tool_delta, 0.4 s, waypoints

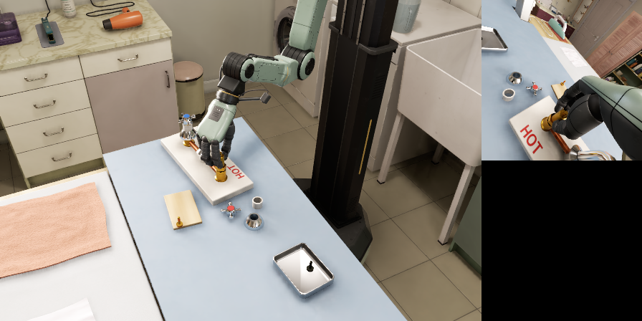R -61 859 1017, 0 100 0, -57 0 -82, 16, tips 20 36 149, 31 71 150, 8 70 149, -13 52 67. Base. Camera 957, 0 65 76, 100 0 0

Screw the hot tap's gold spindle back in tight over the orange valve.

R500502500500500500518t500492499i500510500m500512500r500497507 B500500500
